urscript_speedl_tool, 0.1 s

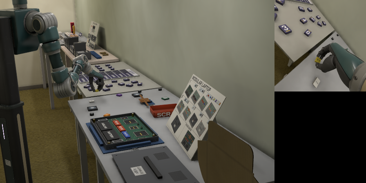R -280 644 2308, -1 100 0, 80 1 60, 18, tips 15 29 124, 24 62 125, 7 61 125, -10 40 60, -21 40 54. Base. Camera 704, -1 28 96, 100 4 0

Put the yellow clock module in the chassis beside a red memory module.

speedl(in_tool([-0.155, 0.134, -0.038, 0.00, -0.03, 0.54]), a=5)
rq_move(247)
set_thumb([0.000, 0.000, 0.000])
set_index([0.000, 0.000, 0.000])
set_middle([0.000, 0.000, 0.000])
set_ring([0.000, 0.000, 0.000])
set_little([0.000, 0.000, 0.000])
set_base([0.000, 0.000, 0.00])
